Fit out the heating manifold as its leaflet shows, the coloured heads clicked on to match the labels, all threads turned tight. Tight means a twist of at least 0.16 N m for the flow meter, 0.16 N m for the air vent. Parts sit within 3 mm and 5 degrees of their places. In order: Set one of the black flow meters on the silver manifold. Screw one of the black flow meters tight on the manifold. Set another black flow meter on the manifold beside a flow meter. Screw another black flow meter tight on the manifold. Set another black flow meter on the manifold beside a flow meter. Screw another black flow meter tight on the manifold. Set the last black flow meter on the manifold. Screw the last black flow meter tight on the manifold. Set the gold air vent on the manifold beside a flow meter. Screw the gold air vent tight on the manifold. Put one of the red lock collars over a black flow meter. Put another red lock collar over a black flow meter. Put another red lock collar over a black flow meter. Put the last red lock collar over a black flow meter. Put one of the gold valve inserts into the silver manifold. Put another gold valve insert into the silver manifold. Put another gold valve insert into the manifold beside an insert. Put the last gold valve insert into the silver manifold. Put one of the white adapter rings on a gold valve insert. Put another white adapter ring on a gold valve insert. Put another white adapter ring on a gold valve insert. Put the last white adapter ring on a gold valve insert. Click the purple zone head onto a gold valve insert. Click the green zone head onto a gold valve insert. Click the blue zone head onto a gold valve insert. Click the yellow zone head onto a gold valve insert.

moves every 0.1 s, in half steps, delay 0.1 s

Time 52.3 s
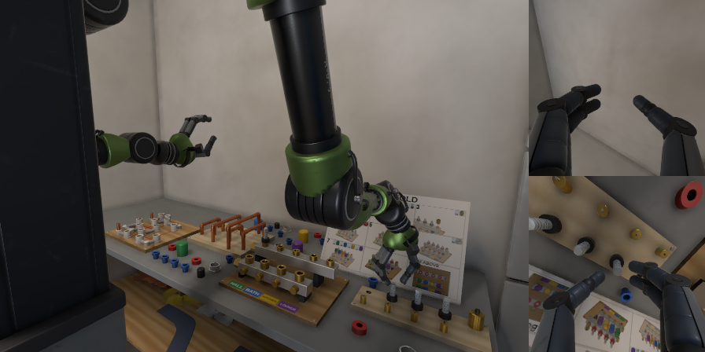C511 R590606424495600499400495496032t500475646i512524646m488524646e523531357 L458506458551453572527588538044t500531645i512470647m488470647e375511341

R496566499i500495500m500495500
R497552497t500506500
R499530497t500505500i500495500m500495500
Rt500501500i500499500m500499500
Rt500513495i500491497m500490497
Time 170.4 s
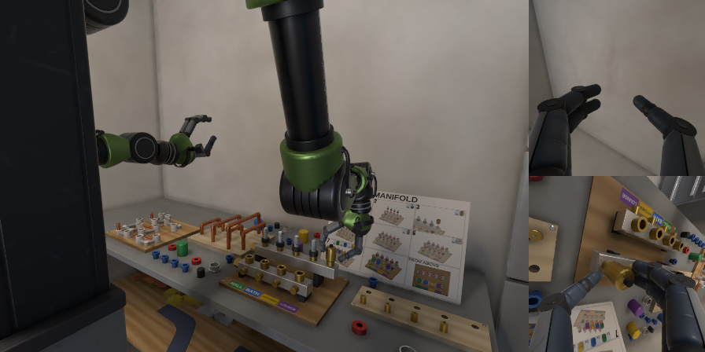C511 R551594440450586505414449509041t500470645i512528647m488528647e521529362 L458506459551453572527588538044t500531645i512470647m488470647e375511341

R497498509501344498500t500505500i500495500m500495500
R495498509501352498500t500503499i500497499m500497499
R496498505501398498500t500513496i500489497m500489497
R499498502503458499500t500505499i500496499m500495499
R504498495503536499500t500512497i500490498m500489497
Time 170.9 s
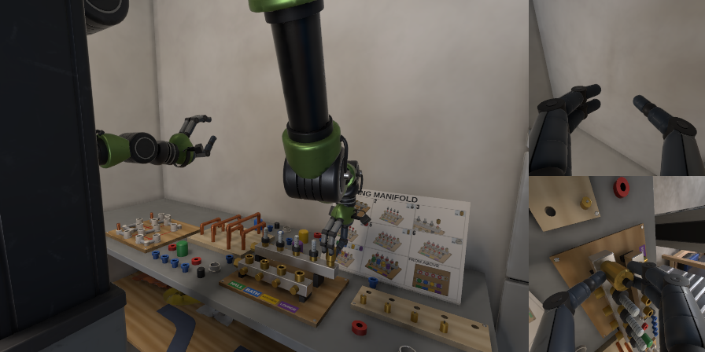C511 R550594441464586464439449439029t500477645i512522646m488522647e523525373 L458506459551453572527588538044t500531645i512470647m488470647e375510341

R506498489502598501500t500519493i500484495m500483494
R507500486500638500500t500518493i500485495
R506500483499658502500t500516494i500487496m500486495
R504500482499664502500t500513495i500489496m500488496
R500498483500666500500t500512497i500490497m500489497
